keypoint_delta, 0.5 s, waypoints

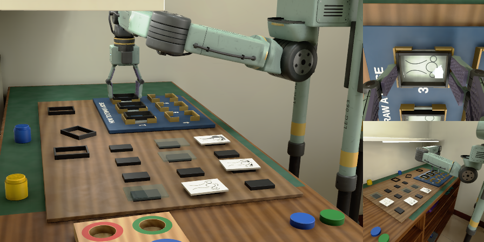R -169 360 1582, 0 100 1, 96 0 28, 75. Base. Camera 1209, 1 27 96, 100 -2 0

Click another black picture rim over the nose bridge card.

R500497501490500496510500500 B500500500
